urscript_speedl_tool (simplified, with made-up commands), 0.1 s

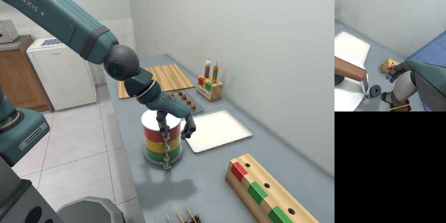R 14 339 366, 1 100 0, 99 -1 -14, 36, tips 12 20 124, 24 71 125, 7 71 125. Base. Camera 1382, -1 58 81, 100 2 0

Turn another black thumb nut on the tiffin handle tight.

speedl(in_tool([0.124, 0.032, 0.000, 0.00, 0.01, -0.23]), a=5)
rq_move(164)
set_thumb([0.003, 0.020, -0.003])
set_index([0.000, 0.000, 0.000])
set_middle([0.000, 0.000, 0.000])
set_base([0.000, 0.000, 0.00])
